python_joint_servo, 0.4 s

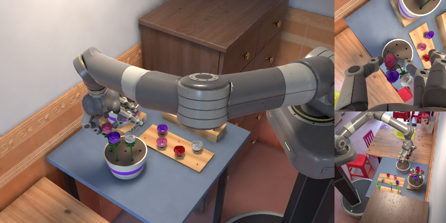R joints -27 78 -75 89 46 80 89, 636 -216 987, -4 -18 -98, -97 -21 8, 33, tips 0 -30 175, 30 106 171, 0 26 177, -30 108 170. Torso joints 891. Base. Camera 574 713 1827, -11 -75 -65, -99 15 0
arm.servo_j([-0.477, 1.355, -1.304, 1.556, 0.800, 1.400, 1.546])
arm.gripper.move(0.033)
arm.move_thumb(0.000, -0.030, 0.175)
arm.move_index(0.030, 0.106, 0.171)
arm.move_middle(0.000, 0.026, 0.177)
arm.move_ring(-0.030, 0.108, 0.170)
torso.move(0.891)
base.move(0.000, 0.000, 0.000)

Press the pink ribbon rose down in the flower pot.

arm.servo_j([-0.476, 1.354, -1.304, 1.555, 0.800, 1.400, 1.546])
arm.gripper.move(0.040)
arm.move_thumb(0.000, -0.034, 0.175)
arm.move_index(0.030, 0.111, 0.168)
arm.move_middle(0.000, 0.030, 0.178)
